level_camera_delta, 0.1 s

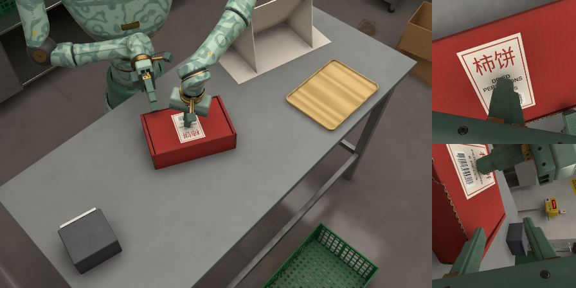R -191 990 871, 29 26 -92, 7 -96 -25, 52. L -87 1022 821, -13 99 2, -97 -14 20, 0. Base. Camera 1113, 0 81 59, 100 0 0

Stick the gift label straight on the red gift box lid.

R455482483510506502528 L500506501500500500500 B500500500
